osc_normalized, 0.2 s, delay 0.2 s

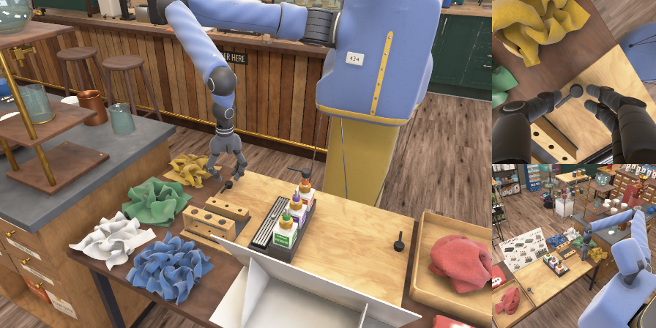R 614 -365 68, 0 0 -100, -73 68 0, 40, tips 0 -32 176, 15 30 178, -15 30 178. Base. Camera 1486 166 803, -74 -38 -56, -45 89 -1

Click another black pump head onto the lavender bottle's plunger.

[-0.001, 0.004, -0.071, 0.000, 0.000, 0.000, 0.49, 0.000, 0.010, 0.000, 0.000, 0.000, 0.000, 0.000, -0.013, 0.000, 0.000, 0.000, 0.000]
